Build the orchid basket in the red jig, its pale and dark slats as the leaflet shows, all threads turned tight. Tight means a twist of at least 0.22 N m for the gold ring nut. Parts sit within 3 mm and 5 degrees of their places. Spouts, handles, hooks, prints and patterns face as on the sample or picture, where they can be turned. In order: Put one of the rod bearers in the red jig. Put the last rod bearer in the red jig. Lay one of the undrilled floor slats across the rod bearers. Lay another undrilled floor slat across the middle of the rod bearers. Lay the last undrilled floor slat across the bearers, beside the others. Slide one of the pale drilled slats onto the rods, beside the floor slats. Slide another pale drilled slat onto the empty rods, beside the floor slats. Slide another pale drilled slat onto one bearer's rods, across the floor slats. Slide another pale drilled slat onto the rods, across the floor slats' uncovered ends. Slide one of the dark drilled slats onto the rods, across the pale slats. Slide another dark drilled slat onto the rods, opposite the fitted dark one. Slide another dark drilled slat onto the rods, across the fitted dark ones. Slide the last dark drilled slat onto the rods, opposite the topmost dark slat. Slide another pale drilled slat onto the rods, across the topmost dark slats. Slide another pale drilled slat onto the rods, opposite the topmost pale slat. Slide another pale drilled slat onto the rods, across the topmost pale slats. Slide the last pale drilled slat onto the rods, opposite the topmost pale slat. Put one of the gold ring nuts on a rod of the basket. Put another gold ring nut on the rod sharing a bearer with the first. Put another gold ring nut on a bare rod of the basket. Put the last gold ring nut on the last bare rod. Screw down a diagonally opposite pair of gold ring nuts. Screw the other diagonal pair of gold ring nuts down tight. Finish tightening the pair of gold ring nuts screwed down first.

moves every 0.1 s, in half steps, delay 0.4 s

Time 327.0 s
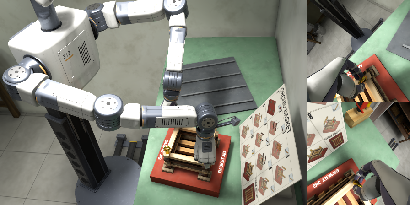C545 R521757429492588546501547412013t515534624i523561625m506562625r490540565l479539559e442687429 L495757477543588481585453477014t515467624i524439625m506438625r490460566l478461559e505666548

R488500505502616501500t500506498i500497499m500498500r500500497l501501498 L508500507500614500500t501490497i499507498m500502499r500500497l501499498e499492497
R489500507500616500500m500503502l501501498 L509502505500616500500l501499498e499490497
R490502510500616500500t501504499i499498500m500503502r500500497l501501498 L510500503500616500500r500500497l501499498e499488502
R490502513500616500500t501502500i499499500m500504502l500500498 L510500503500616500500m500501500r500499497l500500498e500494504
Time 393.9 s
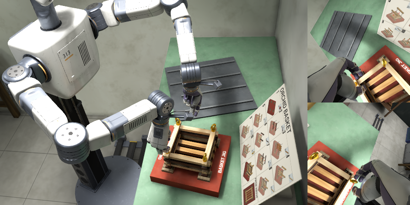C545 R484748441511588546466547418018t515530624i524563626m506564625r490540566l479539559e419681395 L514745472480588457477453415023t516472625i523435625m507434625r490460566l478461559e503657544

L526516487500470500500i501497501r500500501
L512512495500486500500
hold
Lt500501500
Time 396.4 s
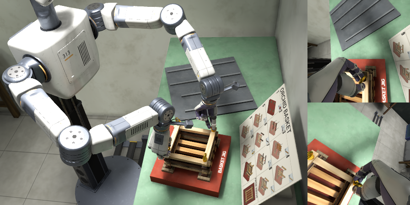C545 R484758441515588544458547422013t514532625i524558626m507563626r490540566l479539559e420687397 L531757466506588453523453415010t516467625i524440626m507443625r490460566l479461560e502669533

R494500503501568498500t502513496i499498499m500490496r500501498l500501499 L505502503499552502500r500500497e500496500
R495500504501568498500t502514495i499498499l500501499 L505502503500550500500t500491497r500500497l500500498
R495500504501568498500t502515495i499497500m499489496r500501498l500500499 L504500500498550499500t500488497i498506499r500499497l500499498
R495500504500570500500 L504500500498552499500t501486495i498507498m500502499
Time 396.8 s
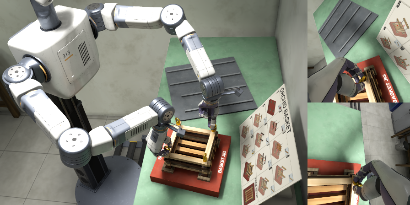C545 R484758441533588533428546449010t515534624i523554624m506563626r490540563l479539556e419689397 L531758466489588455493454412007t516465624i524440625m506446623r490460562l479461556e502670533

R497500505500568500500t502517494i500497499m499488495l500500499 L504502500499552502500t501486495r500499498l500499498
R497500505501568498500t502519493i500497498m500487494r500501499 L504502500500552500500t500488496i499507498m500501500r500499498l500499499
R499500506501568498500t503520492i500496498m500486494r499501498l500501498 L504502500500552500500t500489497i499506498m500499501l500499499
R499500506501570498500t503521492 L504502500500552500500r499499499l500499499
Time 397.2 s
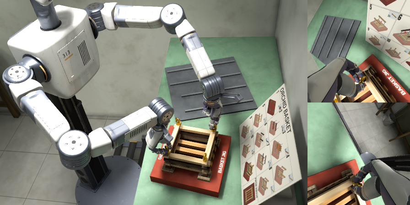C545 R483758441545588514413546486008t515535624i522553623m507563626r490541561l479540555e418692397 L532758467475588461463454419008t516465624i524440625m506446623r490460559l479461553e502669533

R499500506500570500500t503522492m499485494r500501498l500501498 L504502500499552502500t499490497i499505498r499498499
R499500506499570497500t504523491i499496499m499484493 L505502499499550502500t499491497
R500500507499568497500t504522491i499497499r500501498 L505502499499550502500t498492498i500504499m500499500
R501500505499568497500t504521492i499499499m498486494l500500499 L505502499500552500500
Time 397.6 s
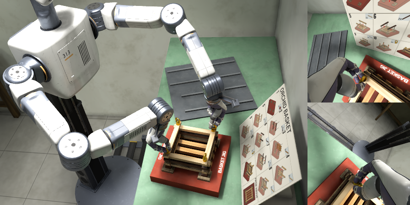C545 R482758441546588494415546526008t514535624i523551623m507563626r490542559l478541554e417694397 L532758467463589472438454437007t516465624i524440626m506447623r490459556l478459552e502669533

R501500505498570499500t504519493i499500500 L504502498500552500500t499491497
R502500504498556499500t505518494i500501500m498487495 L504502498500542500500t498490497
R502502504t506517494
R502502501499510497500
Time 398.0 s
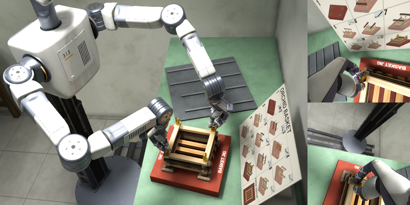C545 R482758441540588476432546558007t513535624i523550623m508564626r490543557l478542552e416696397 L532758467456588485422454458008t516466625i523440625m506446624r490457556l478459551e502670534

hold
hold
R502500501500500500500 L502500501500500500500
hold
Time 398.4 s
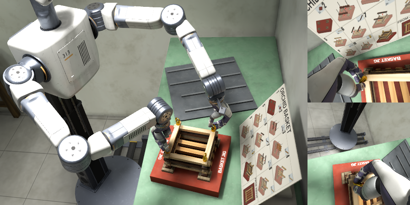C545 R482758442526589462461546580008t513534624i522551623m506564626r490543556l478542551e416698397 L533758467454589500413454484009t516466625i524440625m506445624r490457556l478459551e502671534

hold
hold
R500500500 L500502500
R500500500498506499500t506519493i500499500m499485494 L500502500499506502500t498485495i499507498m500502499r500500501l501500501
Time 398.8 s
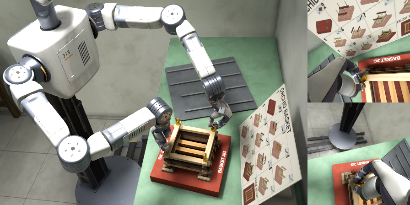C545 R482758442526589462462546580008t513535624i522552623m507564626r490543556l478542551e416698397 L533758467454589500412454484009t516466625i524440625m506445624r490457556l478459551e502671534

R501502503497518498500 L500502500498518503500t499477491i498511496m499506497
R502502504497528498500 L500504500498526503500t499476490m499507497
R502502504497532498500 L503504499499530502500t499476490i498513495
R503502502498532499500t507519493i500498499m499486494 L501504498499532502500r500500499l500500499
R503502502498534499500 L501504498501532503500
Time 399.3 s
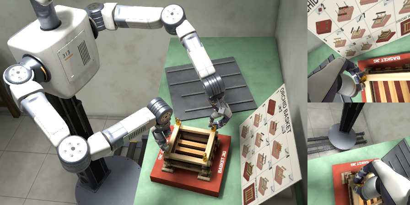C545 R482758442525589462463546581008t513535624i522551623m507564626r490543556l478542551e416698397 L533758467454589501412454486008t516466625i524440626m506446623r490457556l478459551e502670534

R503502502499534497500 L501502498501532503500
R503502502499532497500 L501502498499532502500
R502500501498532499500t509521493 L501502498499534502500
R503500502498532499500 L501502498499532502500
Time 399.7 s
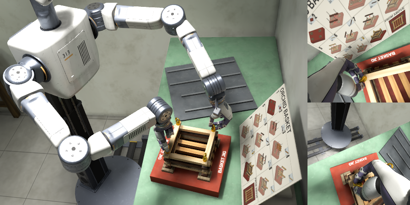C545 R482758442517588456480546586009t512533624i522550622m507564626r490543556l478542551e416698398 L533758467454588509411454504006t516465624i524440625m505448622r490457556l478459551e502671534

R503500502498526499500t512522492m497484494 L501502498501526503500
R502500501498516499500
Rt512521493
hold
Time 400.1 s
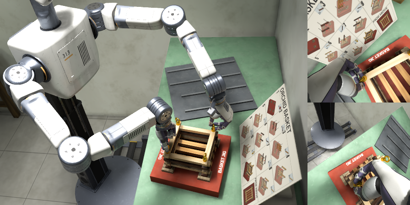C545 R482758442508588454499546589009t510533624i522549622m508565626r490543556l478542551e416699398 L533758467457588519414454523006t516465624i525440625m505448623r490457556l478459551e502672535

hold
R501500503499508497500 L499502502499490502500t498488496i499506498m500502499
R501500503499518497500 L500504504499472502500t500499500i500499500m500499500
R501500503500526500500 L499500506501456503500t500502500i500497500m500498500
R500498504500526500500t510519493m500485494 L496496507501448503500t500504499i500495500m500496500
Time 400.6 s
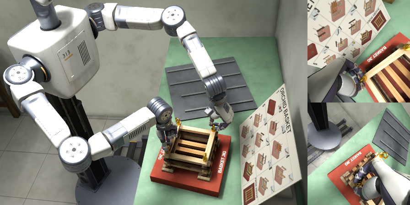C545 R482758443503588453507547588009t511533624i522549622m506565626r490543556l478542551e416700398 L534758466459588523416454530006t516465624i524440625m505449622r490457556l478459551e502672534

R498498503500526500500 L496490507502446501500t500503499i500495500m500496500
R498498503498518499500 L497486505500450500500t500503500i500498500
R495500504 L495484504500456500500i500501500m500496501r500501501l500501501
R494502506500502500500t499516494i499499500m501493497 L496484502500460500500i500501500
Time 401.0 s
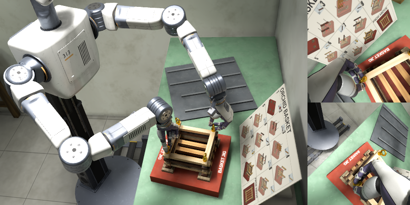C545 R483758442500588453515547587008t514534624i522549622m505565627r490543556l478542551e416700398 L534758467456588516413453517008t516467625i524440625m505448622r490457556l478459551e502672535

L496486502500460500500
Rt500513496m501497499 L498486503500460500500r500500501e499484497
Rt502508497i500500501 L495486504500458500500
Rt503506499 L495484504500452500500
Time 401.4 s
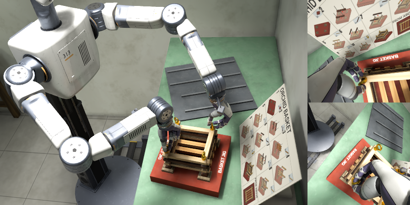C545 R483757442494588453526547584001t518537624i523550622m505555623r490543556l478542551e416700398 L533756467453588500413453487017t516471625i524436625m505443623r490457556l478459551e502670535

Rt502504499i501501501m500499500 L493486505500444500500m500499501r500500502l501500502
Rt502502500i501503501 L493488505502438501500t499499500m500497501r500500503l501502503
Rt502500500m500501501r500500501l501500501 L492490502502430501500m501497502r500501504l501501505
Ri501504502r500499502l501499502 L490492501500412500500i499500500m501497501r500500504
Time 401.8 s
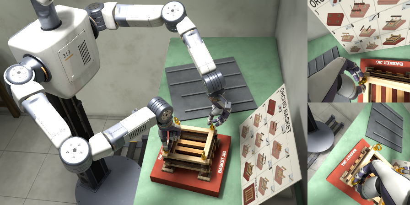C545 R483758442494588453526547584000t514541622i522550623m506555623r490543556l478542551e416700398 L533753467454588487419453464017t516471625i524437625m505441623r490458557l478460552e502667535

Rt502499501i501504502m501502501r500499503l501499503 L488496500500392500500l500500502
Rr500499503l501499503 L485498498499380502500r500500502l500500502e498494496
Rt501499501i501505502r500499503l500499503 L485500494499378502500
Rt501499500r500499503 L485500489500380500500m499504499r500501501
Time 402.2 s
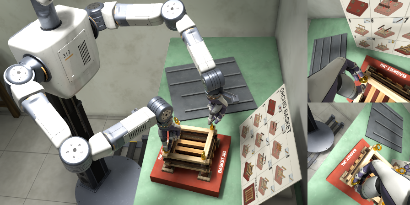C545 R483758443494588453526547584000t514540623i523550623m506555624r490543556l478542551e416700398 L532751467461588473437453438018t516470625i524437625m506439624r490458560l479461554e502666536

Rr500499503l500499502 L486500488500378500500m499506499r500501501
Rt501501500i501503502m500501501 L490500490502378501500m500501500
Rr500500502l501500502 L489500487499378502500
R498500499500500500500 L498498499500504500500r500500501
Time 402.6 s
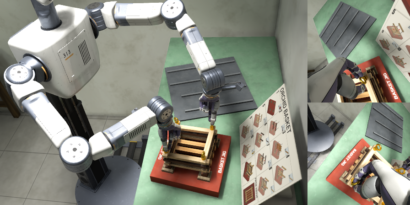C545 R483757443494588453527547584000t514537624i523550624m506555624r490542560l479540555e416700398 L531750467493588453501453412020t515470625i523436625m507433626r490459564l478461558e502665535

Rr500500501 L499498502i499500501
hold
Li499501500
hold
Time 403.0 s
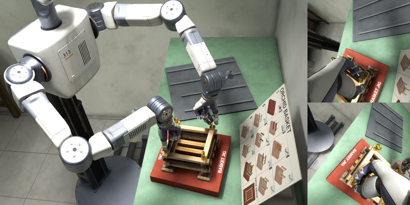C545 R483757443494588453526547584000t514537624i523549624m506555625r490541563l479539557e416700398 L532750466530588464565454440018t515470625i525437625m506437625r490460565l478461558e502666533

hold
R489504503502480501500 L493500492499466502500
R485504503502460501500t501499500i501505501m500501500r500500501 L487500486497430501500
R483498502501440503500t501496500i501508501m501504500l500500501 L485500482497398501500e497494489
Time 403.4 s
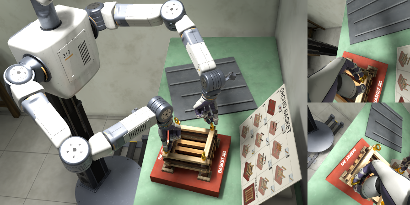C545 R483757442494588453527547584001t514537624i523551625m506556625r490541564l479539558e416700398 L532750466521588458551453427018t515470625i524437626m506437625r490460565l478461558e502666534

R482490499501428503500t501494500i502512501m501507500r500500502 L486504480497388501500i499500500
R479478497501412503500t500494500i501512501m501508500l500500501 L488518477497392501500
R478470494502396501500i501511501m501507500 L489532475497406501500i498497501
R484468488502386501500i499504501m501503500 L491542476i498495501
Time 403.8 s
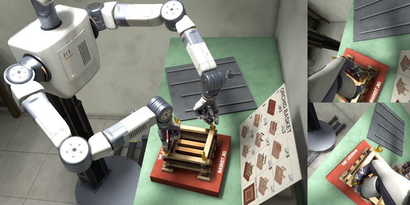C545 R483757443499588453518547587001t514537624i523550624m505555625r490541564l479539558e416700398 L532750466530588463565453440018t515470625i524437625m506437625r490460565l478461558e502666534

R491476479501384503500i499500500 L496544479497486501500
R502488480501384503500m500499500 L501530487497506501500i499494502
R505496487499386502500
R503498495500386500500 L502502504498502499500t501498499i500501500
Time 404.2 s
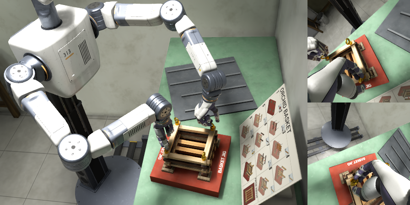C545 R482755443520588457477547585016t515531624i524562625m506563626r490541566l479539559e416697397 L532751467546588488588453489016t515470625i525442624m506437625r490460565l478461558e501666532

R502496497500386500500 Li501502499
R504498493500388500500 Lt501499500i501502499
R509500489500388500500 Lt502498500i501503499
R511502493500388500500 Lt503498500
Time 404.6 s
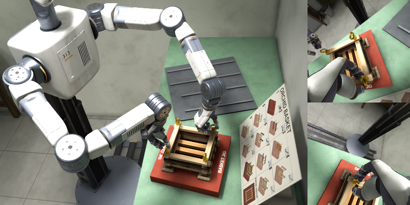C545 R482751440545588487420547538019t515530624i523563625m506564625r490541566l479539559e416692395 L531758463546588493589454500020t515471625i523434626m506437625r490460565l478461558e501670530

R511502497500386500500 Li500503499
R512500500500386500500
R511502502500388500500 Lt503498500i499504499
R511516502498394499500
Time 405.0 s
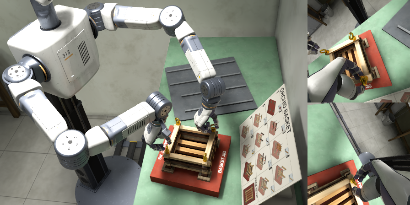C545 R483750441542588522416547474018t515530624i523563625m506564625r490541566l479539559e417689395 L531758464547588493588453501020t514471624i524435626m506437625r490460565l478461558e501670530

R508534502498408499500 Lt503497500
R505538503 Li499505499
R501534503500488500500
R501522503500506500500 Lt503497499
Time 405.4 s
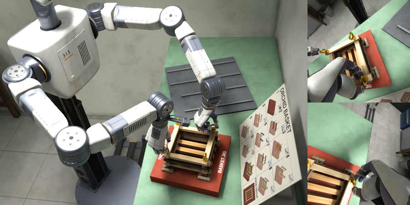C545 R484750441516588545457547423018t515530624i523563625m506564625r490541566l479539559e419685396 L531758464547588492588453501020t514471624i524435626m506437625r490460565l478461558e501670530

Li499505499
Rt500504499 Lt504497499
hold
Rt500505499 Li499506498
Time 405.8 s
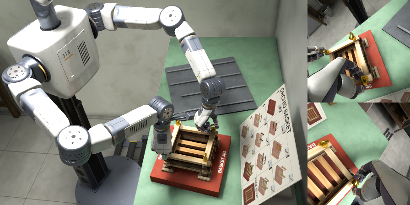C545 R484756441497588547491547412019t515529625i523563625m506563625r490541566l479539559e420686396 L531758463547588493588453500019t514470625i524435626m506437625r490460565l478461558e501670530

R503502499500510500500t500503499i500496500 L502502504500508500500t501494500i500503499m500505500r500500501l500500501
R504502498500526500500 L504502505500520500500i500502499
R504502498500538500500i500495500 L505500507502532501500i500501500
R503502499500542500500t502518495i499495498m500493497r500500499l500500499 L503500506502538501500t502492498i499506499m500502499r500500499
R500502500500540500500t504532488i498489495m499486494r500500497l500500497 L503500506500540500500t503484494i499510497m499505497r500500497l501500497
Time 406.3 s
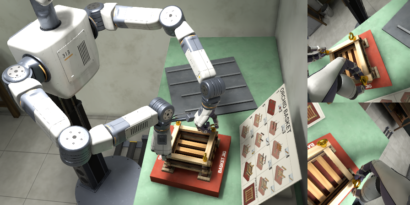C545 R484758441498588547489547412022t515527625i523563625m506564625r490541566l479539559e420687397 L531758464547588492588453501019t514471624i524436626m506437625r490460565l478461558e501670530

R498500499500540500500t505541480i497484492m499479490 L501502505500538500500t503481492i498513496m499506496
R497498501501540498500t503529484m499482491r500500497 L501500505500538500500t503483493i498513496m500506497r500500497
R497498505501540498500t502524486i498486494m500483492r500500497l501501498 L503498506500538500500m500504498r500500497l501499498
R497498505500540500500t502524486l501501498 L503498506498540499500t503490496i498513496m500505498l501499498
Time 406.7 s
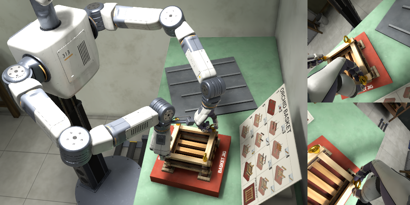C545 R484758441507588546472547416016t515529624i523558625m506564625r490541566l479539559e420688397 L531758464544588485587454484013t514467625i524434626m506442625r490460566l478461559e501670531

R496498507500540500500t501521488i498487494m501485493r500500497l501501498 L503498506498540499500t503489496r500500497l500499498
R497500505500536500500t500521489i498487494l500500498 L504498505498534499500r500500497l500500498
R497500505501526498500t499516492i498489496m499487495r500501497l500500498 L507496504500524500500t503488495i499513496m500505498l500500498
R500502504503518499500t499515494i499490497m499488496l500500498 L505498503500516500500t503489495r500499497l500499498
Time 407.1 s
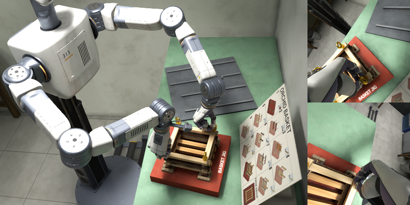C545 R484758440520588543451546426000t518546619i522554623m504558623r490541562l479540556e419689397 L531758464538589474580454462000t514455620i523437625m506446622r490460562l479461556e501671531

R499500506503514499500t499512495i498493498m499490497r500501497l500501498 L505498503501514498500t503491497i499512497m500504499l500499498
R499502506500514500500t498510496i499494498m500492497 L505498503499512497500t503492497
R499500509500512500500t498505498i499497498m500494497r499501498 L507498504498512499500t502494498i498510497m499503499r499499499l500499499
R499500509500518500500t497501499i500498499m500496498l500501499 L508498507498518499500t502496499m499502500
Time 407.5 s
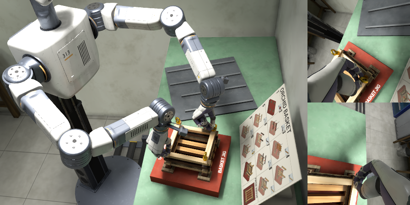C545 R484758440528589537436546439000t519545620i523554623m506558624r490541559l479540553e419691397 L530758465531589466570454446000t514455621i523438625m506447622r490460559l479460553e501671532

R499500509503528499500t497499500i500499500m500497499r499501499 L508498507498528499500t502499500i498507498m500500501r499499499
R498502508503536499500i500499500 L507498504498534499500t502501501i499506499m500499501r500499499
R497502510503538499500t498504499i499498499m500496499r500501500 L507498504498538499500t502502501i499505499r500499500l500500501
R497502510500538500500t499506498 L509498505500538500500t502502501i500504499m500498500r500500502l501501502
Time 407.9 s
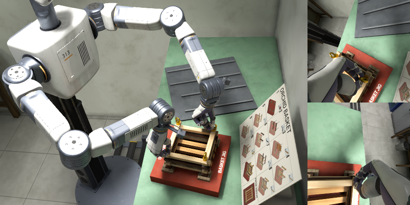C545 R484758440532589534430546445000t519544621i523554624m506557624r490542556l478541551e418691397 L530758465529589463565454439000t514456621i524439626m506447623r490459557l478459551e501671532

R498500511500540500500 L509500505500540500500t502502501r500501503l501501503
R498500511500540500500i500499500 L509500505498540499500t501502500r500501504l501501503
R498500511503540499500 L507502504498540499500t501501500m500499501r500501503l500501503e501492498
R498500511503540499500 L508502502498538499500t501501500i500501500r500501503e501494498
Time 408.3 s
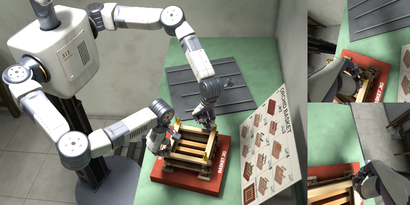C545 R484758440538588527421547461000t518541622i523554624m506558624r490543556l478542550e418692397 L530758465520588458551454427001t514459623i524439626m506446624r490458556l478458551e502671533

R498500511501540498500 L506500501498538499500l500501502
R499502513501538498500t499505498 L508502502498540499500r500500502
R499500513501538498500i500501500 L509502501500540500500m500499500
R502500501500500500500t499505498m500496498 L502502501500500500500r500500502l501500501
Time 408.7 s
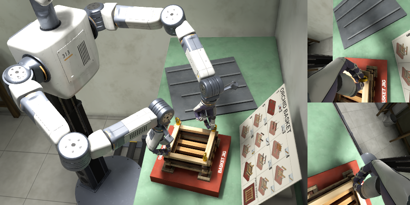C545 R483758440544588516413546483000t518541622i523554624m506558625r490543556l478542550e417694397 L530758466508588454530454417005t514463624i524441625m506445624r490459560l479459555e502670533

Rm500496499
Rt499507498
Ri500499500 Ll500500501
hold
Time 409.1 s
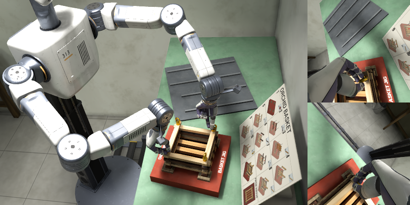C545 R483758440547588505412547503002t518539623i523554624m506558625r490543556l478542550e416695397 L530758466498588453511454412007t514464624i524440626m506444625r490459563l478460557e502670533

L502500501
R501500503t499504498 L499500502
R500500504500508500500t499501499i500501500m499497499r500500501l501499501 L502500501500510500500
R499498509500518500500r500499502l501499502 L503502499497524501500
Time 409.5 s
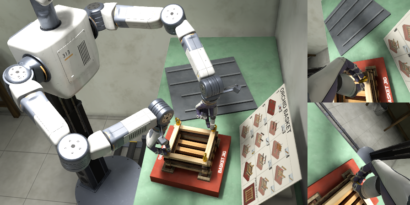C545 R483758440546588507411546500003t519540623i524556625m506559625r490543556l478542550e417695397 L530758466500588453514454412007t514465624i524441626m506443625r490459564l478461558e502670533

R499498513501526498500t499504499 L505502499497534501500
R500498512501530498500t500509497i499497499m500495498 L505502499498538499500l501500499
R499500509501530498500t500512496i499494499m500494498r500500499 L505502499500538500500m500501500r500500499
R501500505502532501500i499494498r500501499l500500499 L505502499500540500500t501497499
R501500505502532501500t500511496i499495498r500501498 L505502499500540500500i500502499
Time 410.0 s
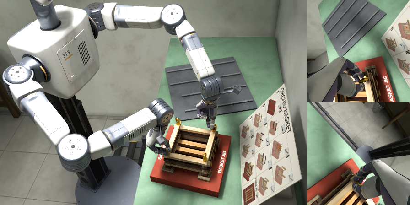C545 R483758440547588503412546506005t519538623i524557625m506559625r490542557l479541552e417695397 L530758466495588453505453412008t514465624i524441626m506443625r490459564l478461558e502670534

R500500507500532500500t500510497i499497499m500495498 L505502499498540499500
R500500507501532498500t500509498i500499500l500501499 L505502499497538501500t500496499
R500500507501532498500t500508497 L505502499497538501500t500494498i499503499m500501499r500500499l500500499
R500500504501532498500t499508498m499495498 L504502500500538500500t500492498i499504499m500502499r500500497l500500498
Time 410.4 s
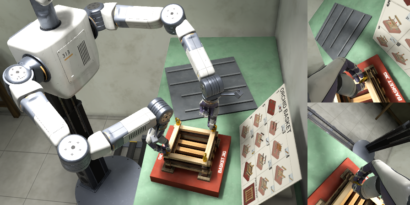C545 R483758441546588494415546524006t519537624i524556625m506559625r490543557l478541552e416696397 L531758467483588456483454413008t515466625i524440626m506444625r490459563l479461557e502670534

R501500505500532500500t499506498i499500500m499495498r500500501l501499501 L503502499500540500500t500491498l500500498
R501500505500532500500t499505499i499500500m499496499r500499502l501499502 L503502499500540500500t501489497i499505498m500502499r500500497l500499498
R501500505500532500500t499504499m500497499r500499503l501499503 L503502499499538502500r500500497l501499498
R503500506501532498500r500499503l500499503 L503504499499538502500t500492498i499505499l501499498
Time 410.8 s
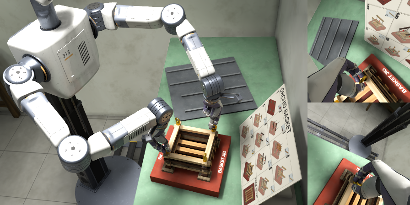C545 R482758441545588486421547539008t519536625i524556625m507560626r490543556l478542551e416698397 L531758467474588460464453419009t515466625i524440625m506444625r490459563l479461557e502670534

R503500506501532498500t500504499r500499503l500499503 L504504500500538500500t500494498m500499500r500499498l500499498
R503500506501532498500i501501500r500499503 L503504499498538499500i500505499
R503500506498532499500r500499503l501499502 L504504498499538502500t500494498
R506500506498532499500 L504504498499540502500i500504499m500499501r500500501l500501501
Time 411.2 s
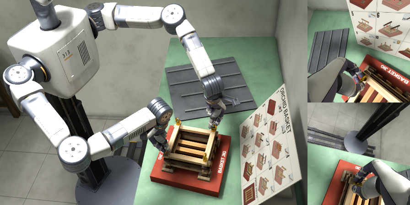C545 R482758441540588476432546556011t516533625i523556625m507561626r490542558l479541553e416698398 L532757467464588470442453433007t515465624i524439625m506446624r490459559l479460554e502670534

R506500506501532498500 L504504498499540502500e500496496
R506500506501528498500t502508498i500499500 L502502497499532502500
R505502503501520498500t502509498r500500499 L502502497500524500500
R505502503500514500500m499495499l500501499 L501504498500516500500
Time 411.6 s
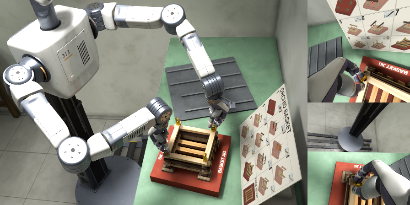C545 R482758441535588468445547569014t515530626i524556625m507561626r490541562l479539556e415700398 L532757467457588480427453450008t516466625i524440626m506446624r490459558l478459552e502671535

R505500503501512498500r500501498 L501504498499514502500t499494499r500500501l501500501
R507500504501512498500 L501504498499512502500i500504499
R507502504499512497500t503508498 L501504498499512502500r500500502
R507502504498512499500t502508498i500501500m499496499r500500501 L501504498499512502500t499494498i500503499l500500501
